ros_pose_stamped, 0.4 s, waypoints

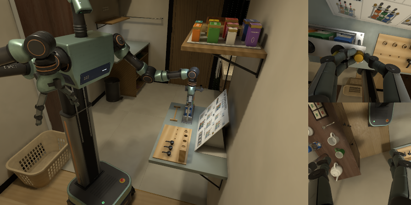R 331 -395 490, 0 0 -100, 0 100 0, 126, tips 0 -75 146, 12 74 147, -12 74 147. L 540 446 165, 0 0 -100, 36 -93 0, 14, tips 0 16 144, 12 -15 146, -12 -15 146. Base. Camera 916 -744 882, -42 75 -51, 87 50 3
right_pose: {position: {x: 0.3310, y: -0.3954, z: 0.4902}, orientation: {x: 0.000, y: -1.000, z: -0.001, w: 0.001}}
right_gripper: {position: 0.1261}
right_thumb: {thumb_x: 0.0000, thumb_y: -0.0749, thumb_z: 0.1456}
right_index: {index_x: 0.0115, index_y: 0.0736, index_z: 0.1467}
right_middle: {middle_x: -0.0115, middle_y: 0.0736, middle_z: 0.1467}
left_pose: {position: {x: 0.5404, y: 0.4464, z: 0.1651}, orientation: {x: -0.983, y: -0.184, z: 0.000, w: 0.001}}
left_gripper: {position: 0.0144}
left_thumb: {thumb_x: 0.0000, thumb_y: 0.0163, thumb_z: 0.1445}
left_index: {index_x: 0.0115, index_y: -0.0152, index_z: 0.1462}
left_middle: {middle_x: -0.0115, middle_y: -0.0152, middle_z: 0.1460}
base: {forward: 0.0000, left: 0.0000, turn_left: 0.000}

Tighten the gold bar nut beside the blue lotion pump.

right_pose: {position: {x: 0.3312, y: -0.3953, z: 0.4903}, orientation: {x: 0.000, y: -1.000, z: -0.001, w: 0.001}}
left_pose: {position: {x: 0.5386, y: 0.4466, z: 0.1632}, orientation: {x: -0.965, y: 0.263, z: 0.000, w: 0.001}}
left_gripper: {position: 0.0004}
left_thumb: {thumb_x: 0.0000, thumb_y: 0.0033, thumb_z: 0.1395}
left_index: {index_x: 0.0115, index_y: -0.0047, index_z: 0.1416}
left_middle: {middle_x: -0.0115, middle_y: -0.0046, middle_z: 0.1418}
base: {forward: 0.0000, left: 0.0001, turn_left: 0.000}
